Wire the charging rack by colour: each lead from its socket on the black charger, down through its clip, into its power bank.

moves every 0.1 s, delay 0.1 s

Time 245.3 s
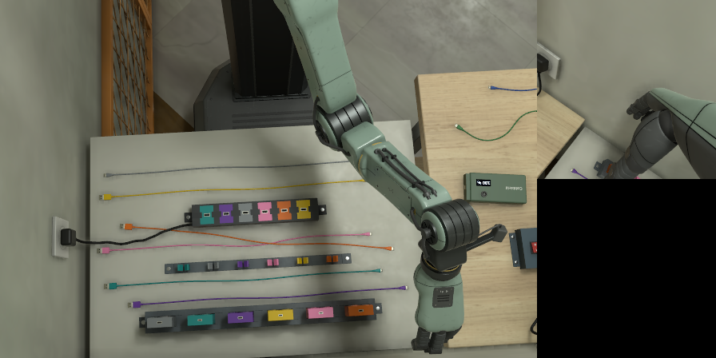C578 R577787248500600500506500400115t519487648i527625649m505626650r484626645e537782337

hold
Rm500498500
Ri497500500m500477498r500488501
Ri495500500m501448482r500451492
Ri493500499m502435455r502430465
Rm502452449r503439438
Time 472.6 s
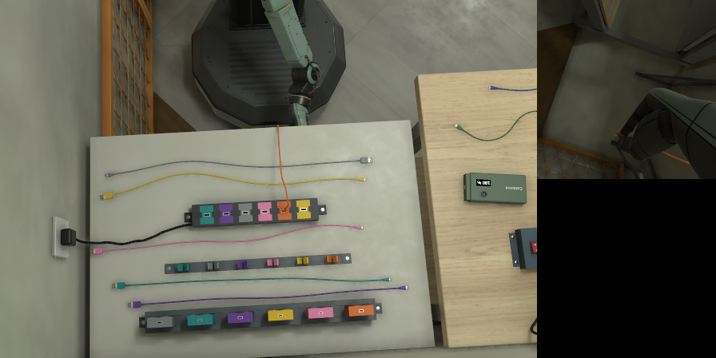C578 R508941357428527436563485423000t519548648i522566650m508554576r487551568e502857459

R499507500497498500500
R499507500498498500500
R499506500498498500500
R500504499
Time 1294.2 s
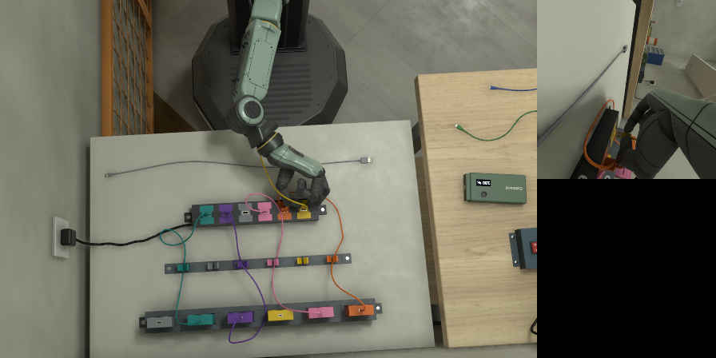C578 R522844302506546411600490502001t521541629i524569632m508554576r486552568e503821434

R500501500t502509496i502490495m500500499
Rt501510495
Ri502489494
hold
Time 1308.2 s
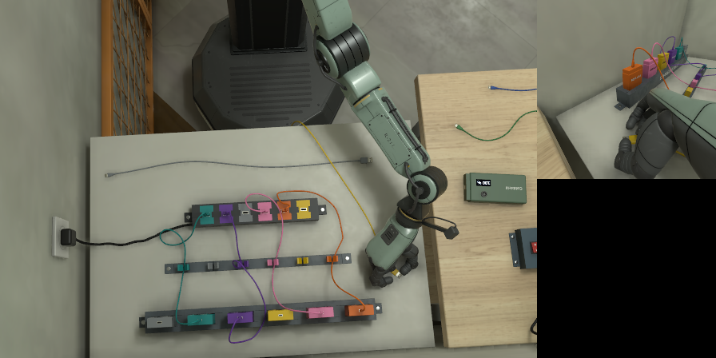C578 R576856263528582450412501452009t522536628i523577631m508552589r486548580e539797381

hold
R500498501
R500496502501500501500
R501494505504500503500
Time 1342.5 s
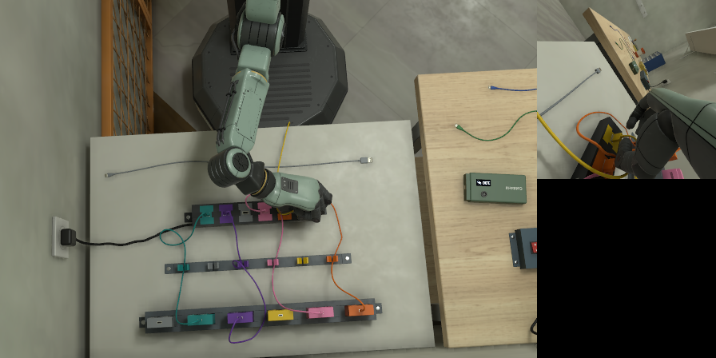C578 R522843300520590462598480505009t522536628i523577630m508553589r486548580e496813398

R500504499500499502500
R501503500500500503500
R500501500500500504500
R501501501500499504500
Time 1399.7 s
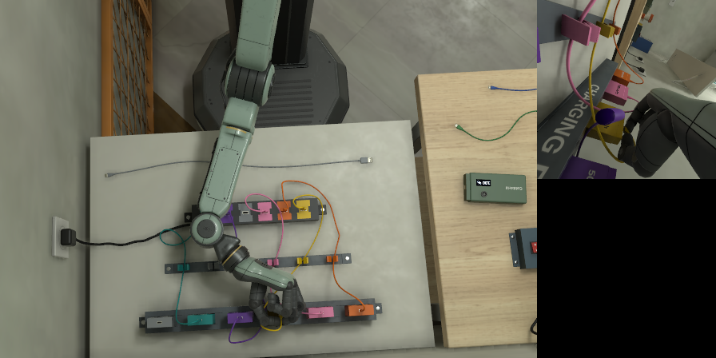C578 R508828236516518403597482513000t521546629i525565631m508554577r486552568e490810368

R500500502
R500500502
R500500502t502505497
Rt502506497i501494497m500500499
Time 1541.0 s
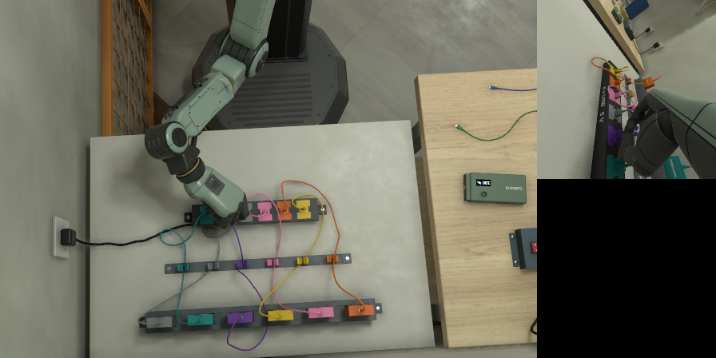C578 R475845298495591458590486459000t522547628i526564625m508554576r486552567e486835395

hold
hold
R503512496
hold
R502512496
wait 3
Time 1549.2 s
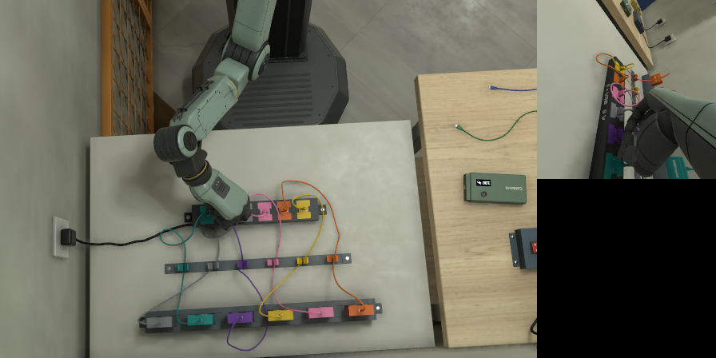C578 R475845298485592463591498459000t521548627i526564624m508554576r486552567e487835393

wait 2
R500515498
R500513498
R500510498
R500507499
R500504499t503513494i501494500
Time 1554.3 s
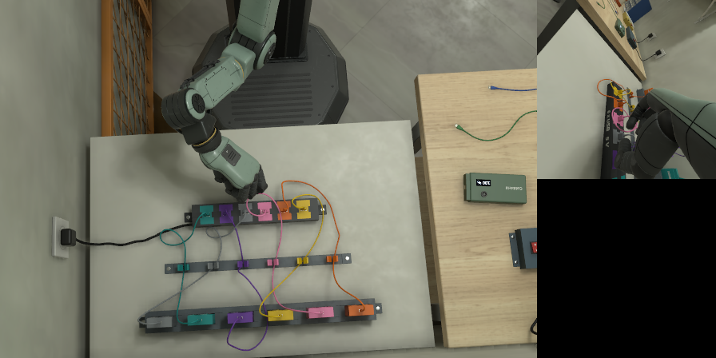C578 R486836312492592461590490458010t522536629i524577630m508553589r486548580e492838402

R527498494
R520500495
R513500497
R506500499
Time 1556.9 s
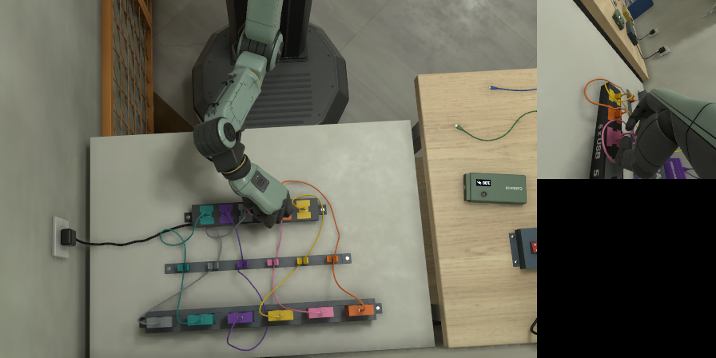C578 R498844299492591460590490458002t522541629i524571630m508553589r486548580e495838400

Ri501495500
Rt500503500i500495500
Rt500504500i500495500
Rt500504500i500495500
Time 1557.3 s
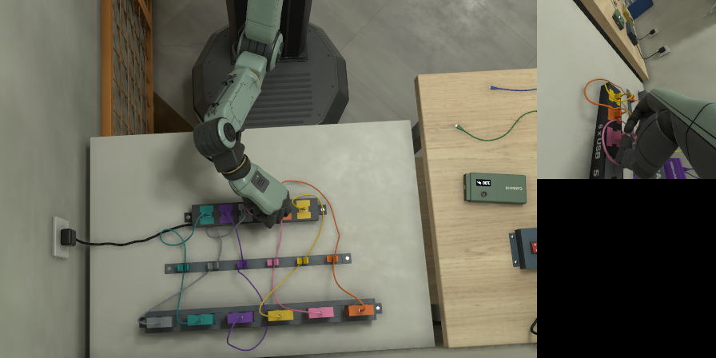C578 R498844299492591460590490458000t522544629i525565631m508553589r486548580e495838400

Rt500504500i501495500
Rt500504500i501495499
Rt500505499i501495498
Rt500505499i500499499
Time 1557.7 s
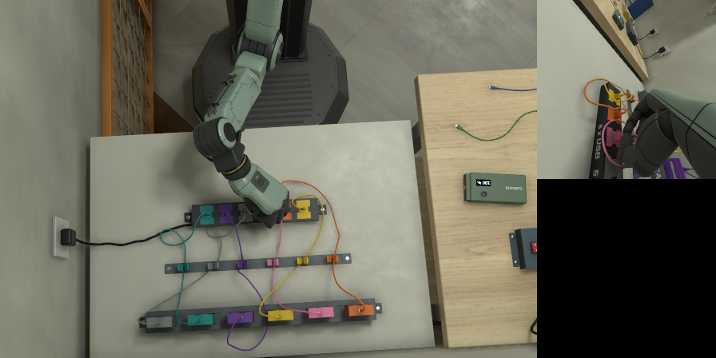C578 R498844299492591460590490458000t522546630i525563631m508553589r486548580e495838400

Rt500506497i501494497m500500499r500501498
Rt501511493i502489493m500499496r500500496
Rt502515491i503484490
Rm500500496r500500496
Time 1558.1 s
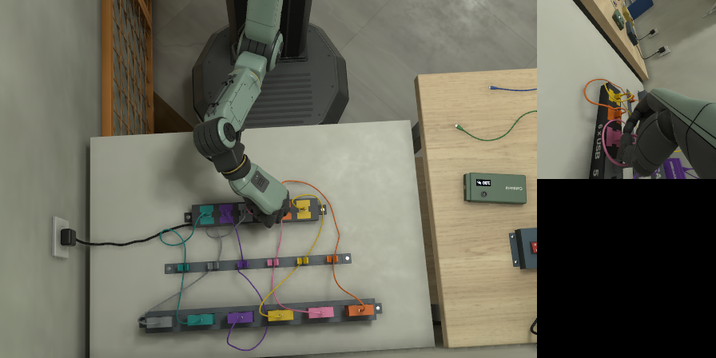C578 R498844299492591460590490458000t523546630i525563632m508552586r486548576e495838400

R500501500m500500496r500500497
Rm500500496r500500497
Rm500500496r500501497
Rm500500496r500501497
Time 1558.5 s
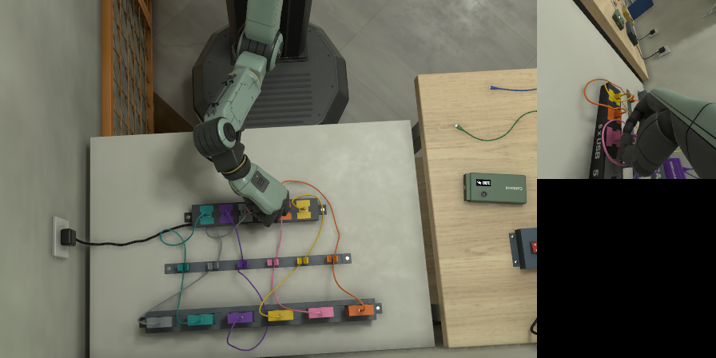C578 R498844299492591460590490458000t523546630i525563632m508552581r486549572e495838400

hold
R500502499m500500496r500501497
hold
R500504499
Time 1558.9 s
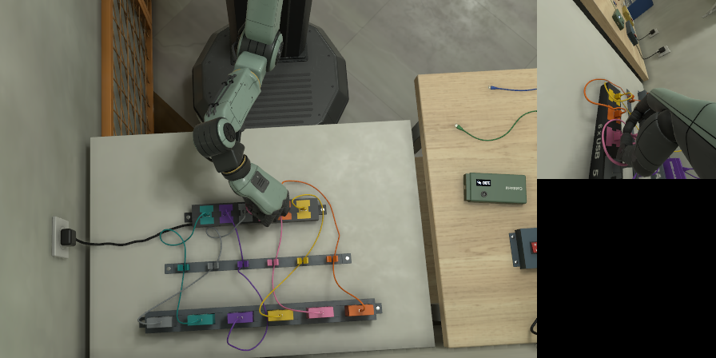C578 R498844299492591460590490458000t523546630i525563632m508552577r486550569e495838400

R500505498m500502499r500501498
R500507499
R500508499
R500508499
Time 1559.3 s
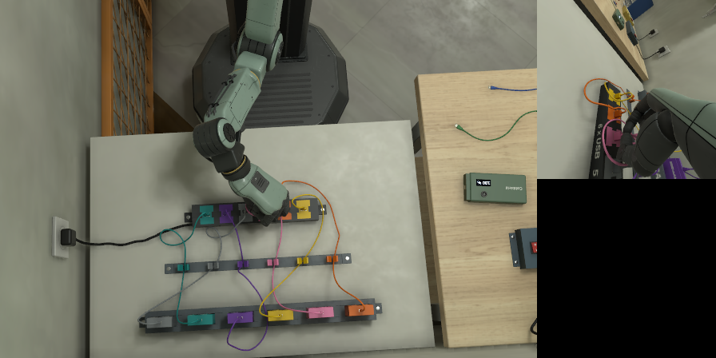C578 R498844299492591460590489458000t523546629i525563631m508554576r486551568e495838400

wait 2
R500509498
R500510498
R500511498
R500512498
R500512498
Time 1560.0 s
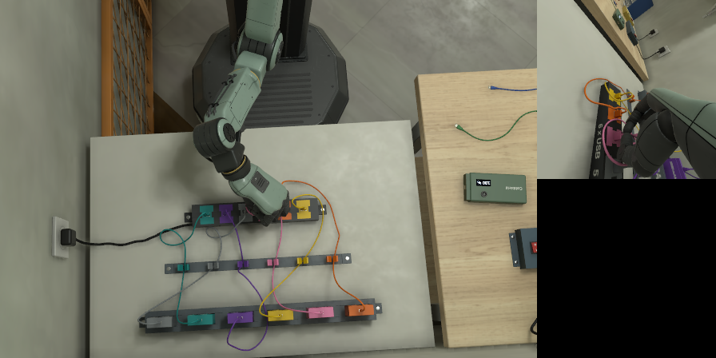C578 R498844299492591460590489459000t522546628i526563631m508554576r486551568e495838400

R500512498
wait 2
R500509498
R500507499
R500504499
R500502499
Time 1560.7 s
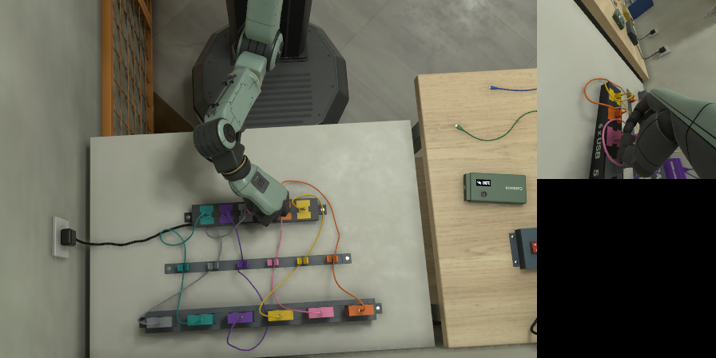C578 R498844299492591460590490458000t522546629i526563631m508554576r486551568e495838400

R500502500
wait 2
R500501500t501514492i502487491m500499501r500500501
Rt501505496i501497496m500499506r500499505
Rt500494499i499509499m500500507r500498510
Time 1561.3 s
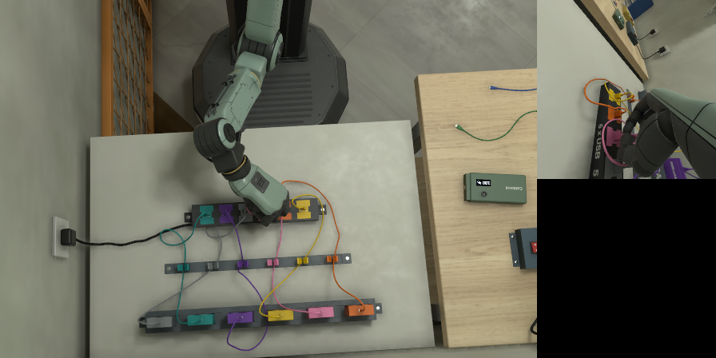C578 R498844299492591460590490458000t523546629i526563631m508553578r486551569e495838400

Rt499490500i498513499m500498510r500498510
R501499500t500488501i497514500m499499509
Rt500493501i498507501r500500503
Rt500498500i499502500
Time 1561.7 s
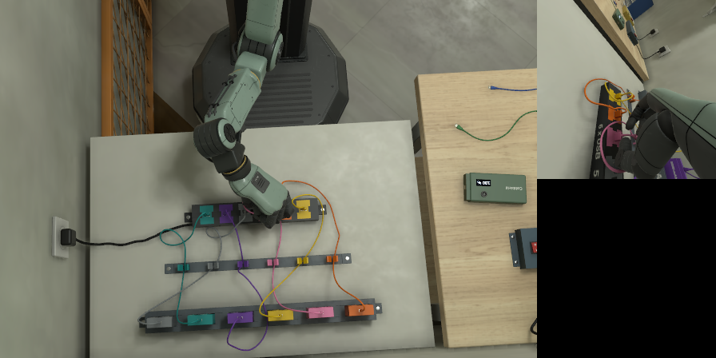C578 R498844299492591460590490458010t522535629i523577631m507552590r486549579e495838400

hold
Ri500499500
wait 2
R500499502
R500498505
R501494509
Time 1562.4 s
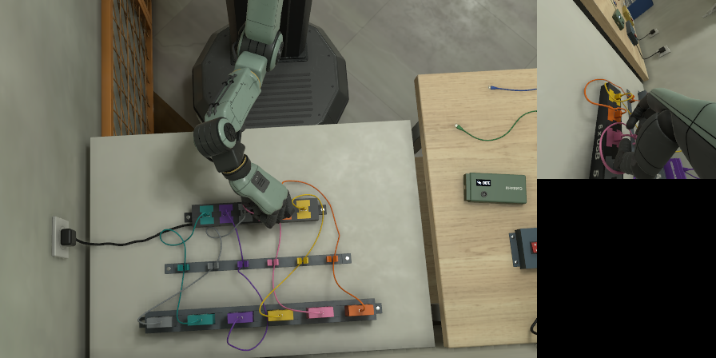C578 R498844300492591460590490458010t522536629i523577631m507552590r486549579e495838401

R502490513
R505487515
R510486515
R517489512
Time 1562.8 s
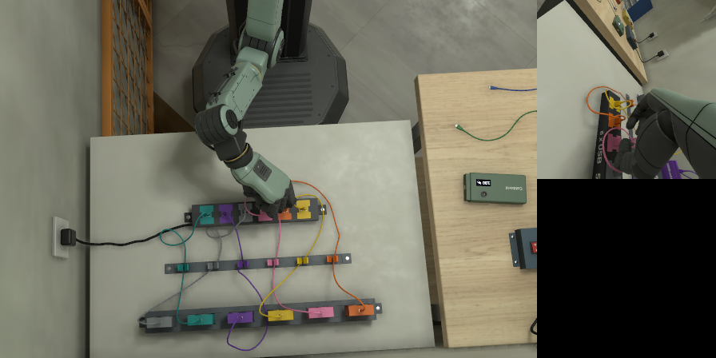C578 R501838306492591460590490458010t522536629i523577631m507552590r486549579e496839403

R522493508
R519496504
R513499501
R507500500
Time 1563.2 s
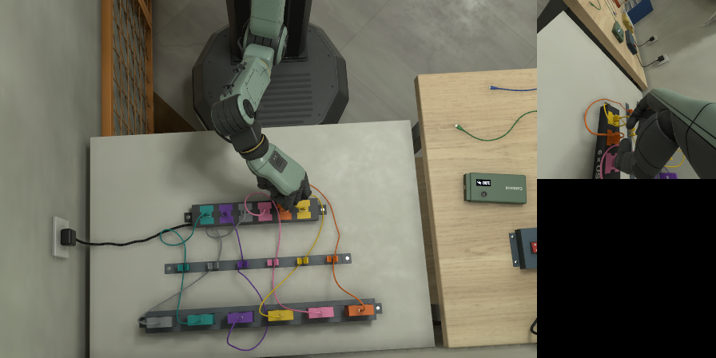C578 R509836308492591460590490458010t522536629i523577631m507552590r486549579e499840404

hold
hold
R500503497
R501506492
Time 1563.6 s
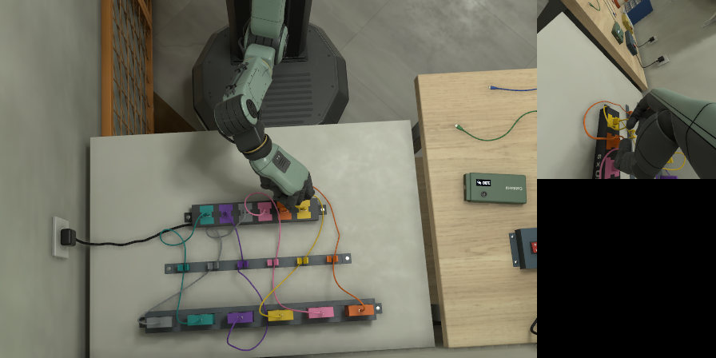C578 R509837308492591460590490458010t522536629i523577631m507552590r486549579e499840404

R502510487
R503513484
R502513485
R501511488
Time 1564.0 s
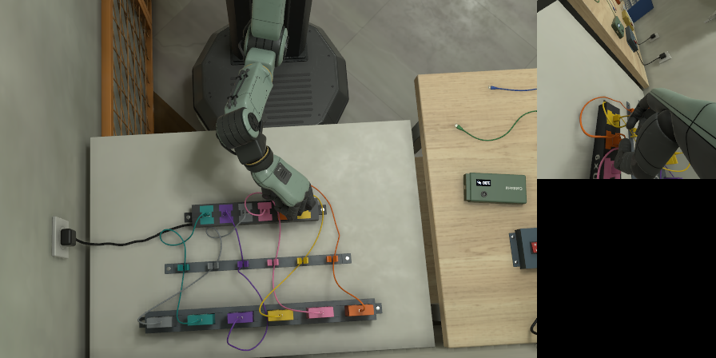C578 R510842301492592460590490458010t522536629i523577631m507552590r486549579e499839402

R501508493
R500505496
hold
R500501499
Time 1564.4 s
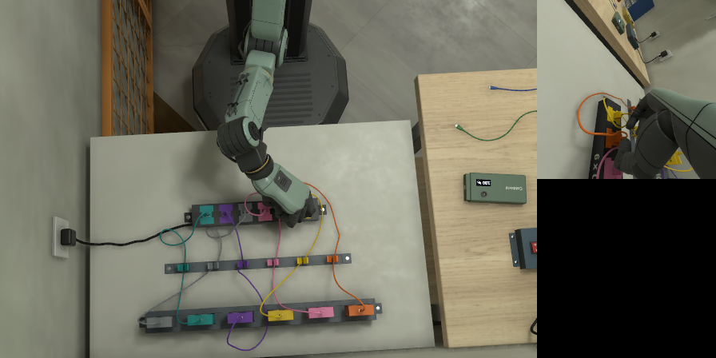C578 R510844300492591460590489458010t522536629i523577631m507552590r486549579e499839402

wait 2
R499500500t500501500i500498500
R498500501t500504500i500495500
hold
Rt500504500i501495500
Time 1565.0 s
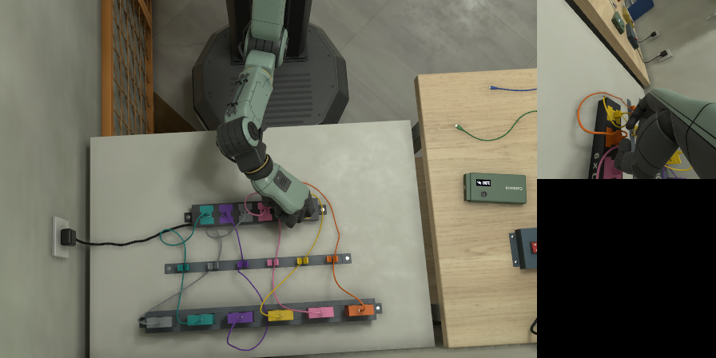C578 R510844300492591460590489458007t522538629i524574631m507552590r486549579e499839402

Ri501494500
hold
Rt500502500i500494500
Rt500503500i501494499
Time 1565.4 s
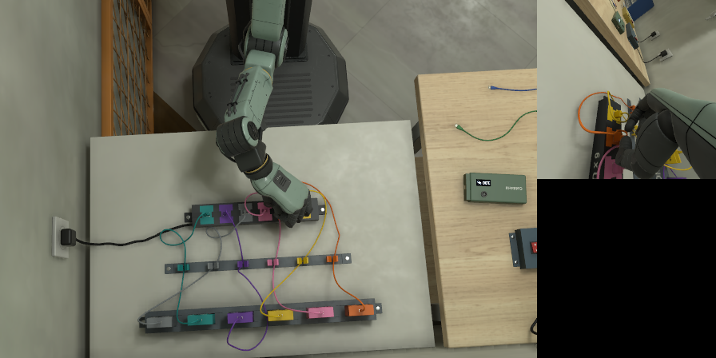C578 R510844300492591460590489458000t522541629i524569631m507552590r486549579e499839402

Rt500504500i501494499
Rt500504500i501494499
Rt500505500i500499499
Rt500500499i500498499
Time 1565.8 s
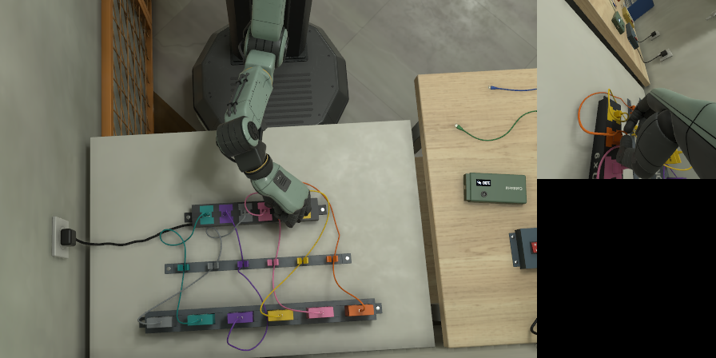C578 R510844300492591460590489458000t522543629i525566632m507552590r486549579e499839402

Rt501506497i501493496m500500498r500500499
Rt502510494i502488493m501500496r500500496
Rt502511494i503487493
Rt502511495m500500496r500500496
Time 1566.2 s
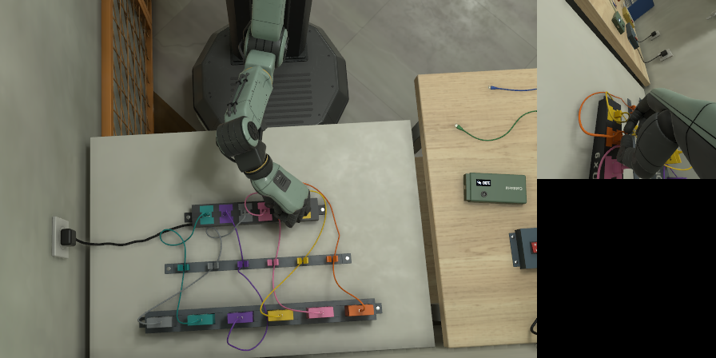C578 R510844300492591460590490458000t521544628i526563630m508552586r486549576e499839402

R501500500t502511495m500500496r500500497
R501502501t501513494i497490494m500500496r500500497
R500503501t502515493i496490494m500500496r500501497
R500505500t502516492i497489493m500500496r500501497
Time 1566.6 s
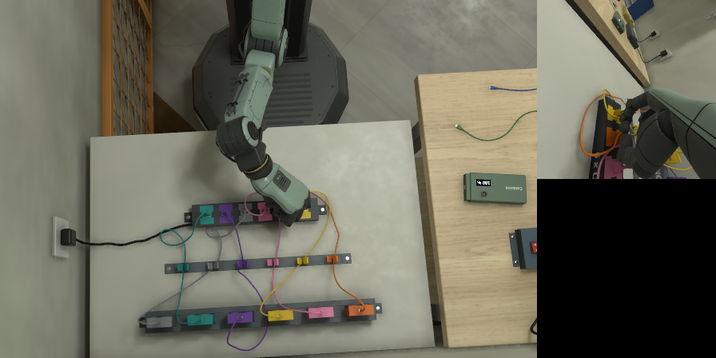C578 R510844300492591460590489458000t521544629i529562630m508552582r486549573e499839403

R500506498i500486491m500500496r500501497
R500507498m500500497r500501497
R499508498m500501497r500501497
hold
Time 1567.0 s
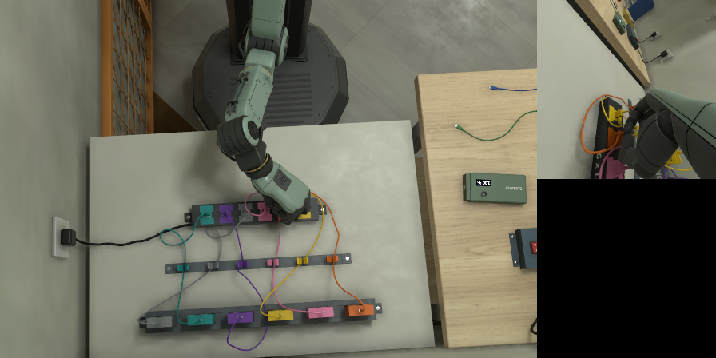C578 R510845300492591460590489458000t520544629i526563631m508552577r486550569e499839403

hold
R499507497
hold
hold
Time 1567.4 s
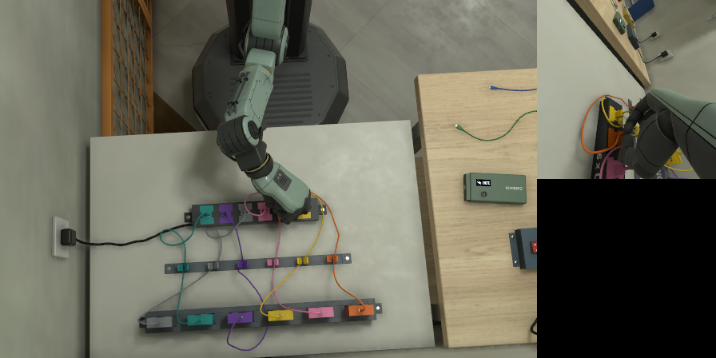C578 R510845300492591460590489458000t520544628i526563631m508553576r486551568e499839403

R499508497500500499500
R499509497499500497500
R499510497499500497500
R499512497499500497500
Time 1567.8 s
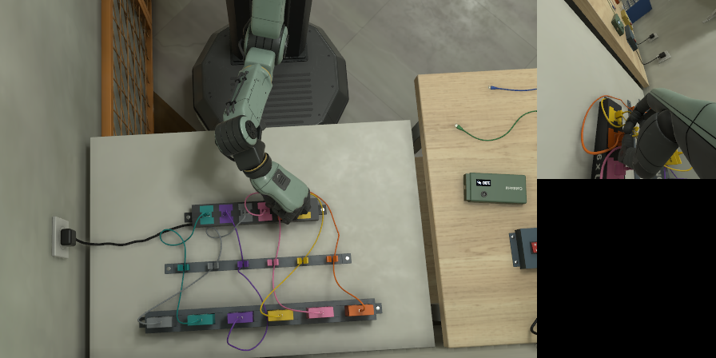C578 R510845300496591458590485459000t520544628i526563631m508553576r486551568e499839404

hold
hold
R500509498
R500506498
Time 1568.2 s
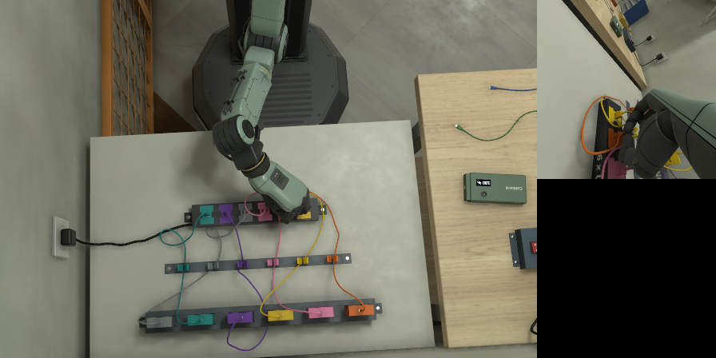C578 R510845300497590457590484459000t520545628i526563631m508553576r486551568e499840405

R500504499
R500502499
R500502499
hold
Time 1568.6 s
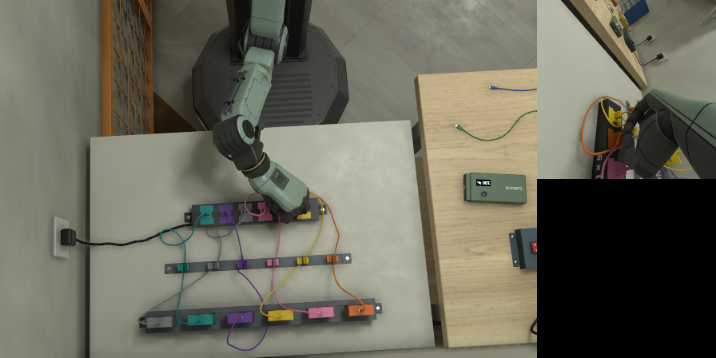C578 R510845300497591458590484459000t520545629i526563631m508553576r486551568e499840404

R500502499
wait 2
Rt504514493i502488491m500500501r500500501
R500501499t503505497i500498496m500499506r500499505
R501501499t503495500i499510499m500500507r500498510
R501500499t502491500i498514499m500498510r500498510
R501499500t502490501i498514500m500500503
Rt500494501i498510501m500500506r500500503
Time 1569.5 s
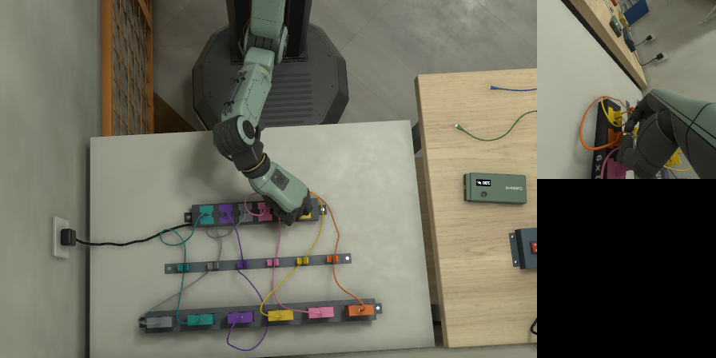C578 R510845300497591458590484459004t522539628i524573630m508552585r486549578e499839404

Rt500499500
hold
hold
hold
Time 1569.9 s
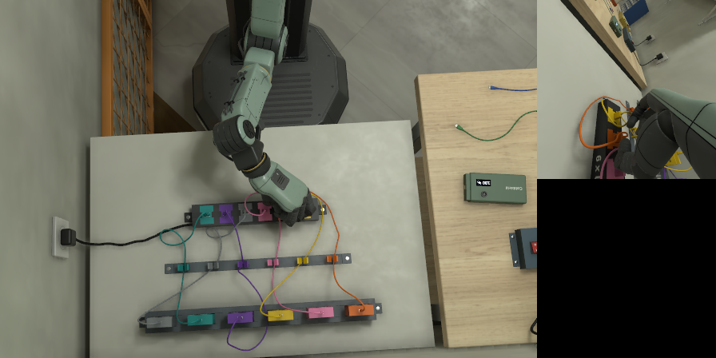C578 R511844300497591458590484459011t522536628i523580631m508552589r486549579e499839404

Ri500499500
R500499501
R500498501i500498500
R501495503i500498500
R502490506i500498500
R504487509500501501500
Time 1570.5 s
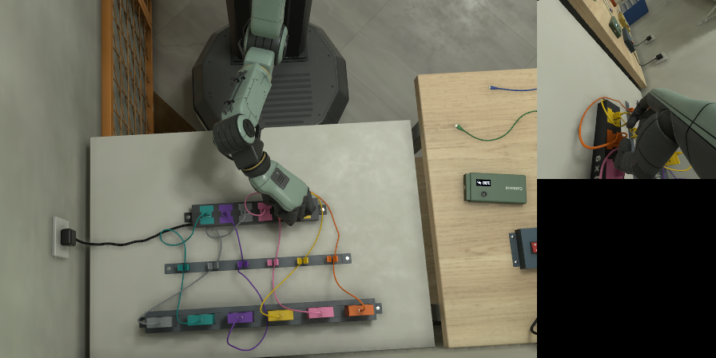C578 R511843301497591458590484459010t522536628i523578631m508552589r486549579e499839404

R510486510501503502500
R516489509502506503500
R521495504503508504500
R521502499503508504500
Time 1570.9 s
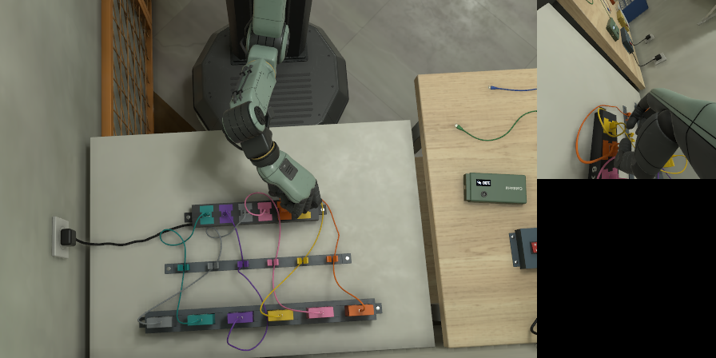C578 R517838305489591461587490451009t522536628i523577631m508552589r486549579e502840405

R515508494502506503500
R508512491
R502512490500501500500
R500511492
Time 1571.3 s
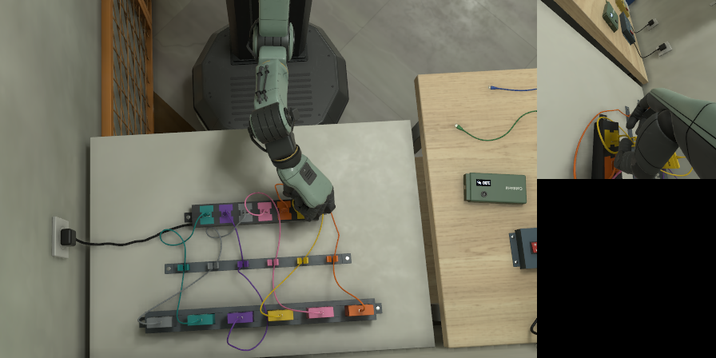C578 R521841302484592464584493446009t522536628i523577631m508552589r486549579e503840405

R500507495
R500504498
hold
hold
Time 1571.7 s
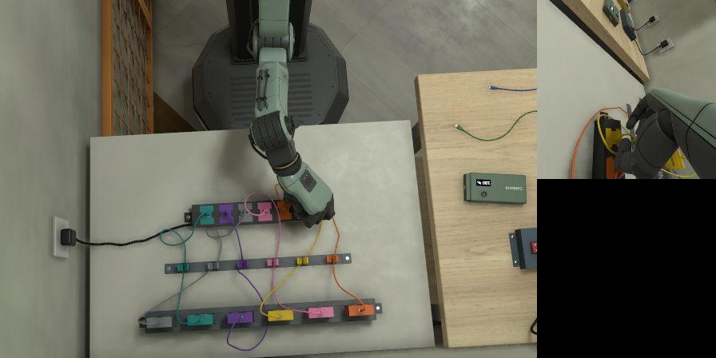C578 R521844300484592464584493446009t522536628i523577631m508552589r486549579e503840405

hold
hold
R499500500t500501501i500497500
Rt500503500i501495500
R499500500i501495500
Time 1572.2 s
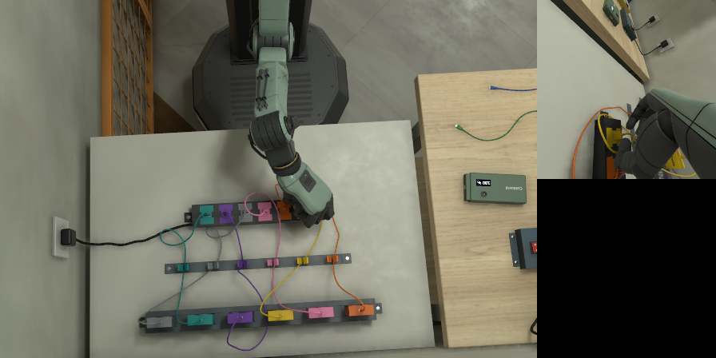C578 R521844300484592464584493446006t522538629i524574631m508552589r486549579e503840405

Rt500503500i501495500
Rt500502500i500495500
Rt500502500i500495500
Rt500503500i500495500
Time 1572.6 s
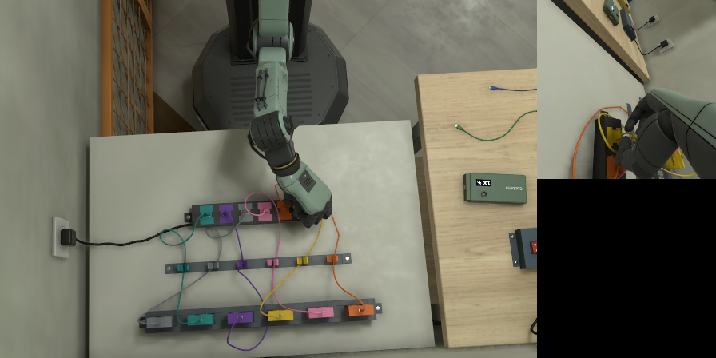C578 R521844300484592464584493446001t522541629i524568631m508552589r486549579e503840405

Rt500504500i501495500
Rt500504500i501495500
Rt500504500i501495499
Rt500504500i501495499
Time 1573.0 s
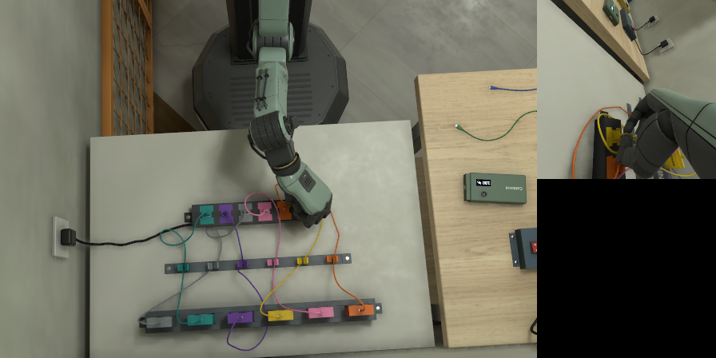C578 R521844300484592464584493446000t523545629i525563631m508552589r486549579e503840405

Rt500505500i501495499
Ri500499499
Rt500503498i500496497
Rt500505497i500494496m500500498r500500498
R500501500m500500497r500500497
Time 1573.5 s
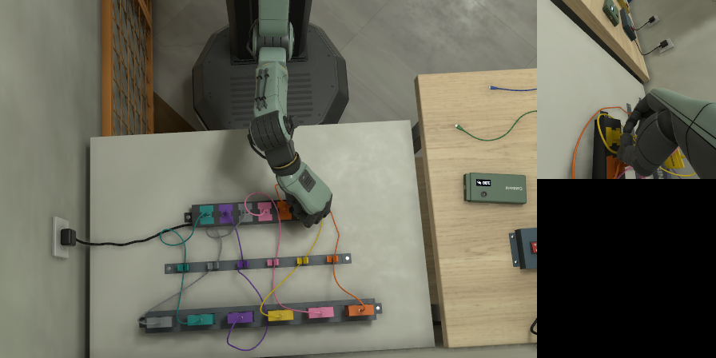C578 R521844300484592464584493446000t523546629i525564631m508552589r486549579e503840405

R500502501i501494497m500500497r500500497
R500504500m500500497r500500498
R500506500t500504498r500500498
R500508499
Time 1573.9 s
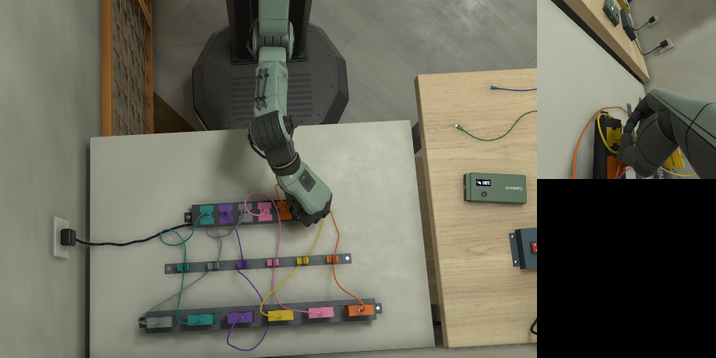C578 R521844300485592463584492446000t522546629i525563631m508553585r486549576e503840405

R500509499
hold
hold
R500506500t501506498i501493498m500500499
R500504500500500501500
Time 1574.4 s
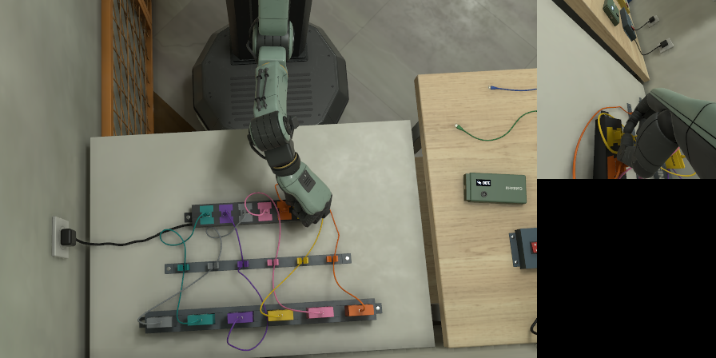C578 R521845300485592463584492446000t522545628i525563630m508553585r486549575e503840405

R500503500t501505498i501494498m500500498r500501499
R500501500
hold
Rm500500501r500500501
